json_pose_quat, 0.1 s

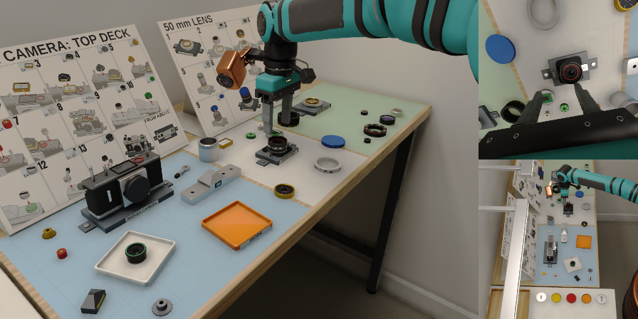R 749 -444 61, 0 -1 -100, 2 100 -1, 61. Camera 305 229 419, 56 -67 -49, -77 -64 -1
{"arm": {"position": [0.749, -0.444, 0.061], "rotation": [0.000, 0.008, 1.000, -0.003], "gripper": 0.061}}

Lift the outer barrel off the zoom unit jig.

{"arm": {"position": [0.727, -0.416, 0.062], "rotation": [-0.001, 0.008, 1.000, -0.002]}}
